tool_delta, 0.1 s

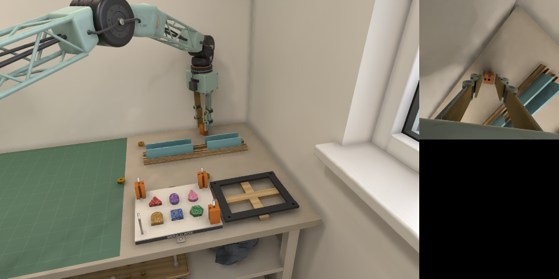R -43 550 1143, -1 100 0, 70 0 -72, 39. Base. Camera 1404, -1 48 87, 100 3 0

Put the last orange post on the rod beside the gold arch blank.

R501500503500501500500 B500500500
